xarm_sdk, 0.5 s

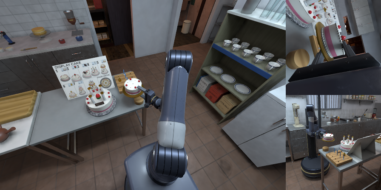R 529 -55 188, 89 45 -1, 1 0 100, 59. Base. Camera 13 124 779, 60 -24 -76, -37 -93 0
arm.set_servo_cartesian([529.2, -55.0, 188.1, 90.6, 0.0, 117.0])
arm.set_gripper_position(453)
base.move(0.0, 0.0, 0.0)

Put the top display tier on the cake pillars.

arm.set_servo_cartesian([560.6, 59.4, 227.1, 89.7, -0.1, 116.2])
arm.set_gripper_position(377)
base.move(-0.1, 0.0, 0.0)
